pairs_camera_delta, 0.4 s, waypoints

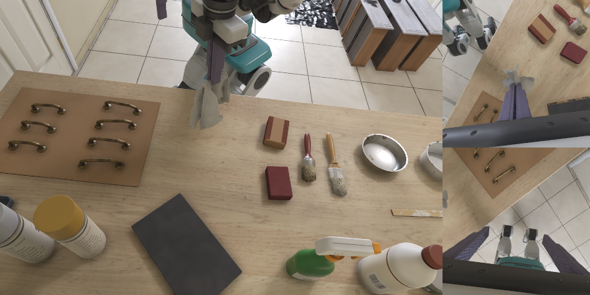R -203 -402 749, -8 55 83, -65 -66 37, 128. L -17 -170 657, -8 55 83, 60 69 -40, 2. Camera 666, 8 -55 -83

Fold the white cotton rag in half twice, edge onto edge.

R: position x=+0 y=+0 z=+0 | L: position x=-1 y=+22 z=-3 rotation rx=+2.2 ry=-18.4 rz=-27.2 grip=+1
